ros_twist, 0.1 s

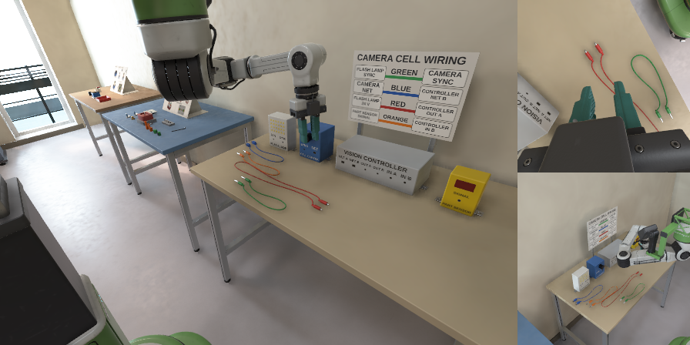R 650 -96 269, -1 -10 -100, -91 42 -3, 28. Base. Camera 47 -557 595, 55 66 -51, 73 -68 -8

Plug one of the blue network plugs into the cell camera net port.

twist: {linear: {x: 0.033, y: 0.116, z: -0.032}, angular: {x: -0.10, y: 0.05, z: 0.65}}
gripper: {position: 0.028}
cmd_vel: {linear: {x: 0.000, y: 0.000}, angular: {z: 0.00}}
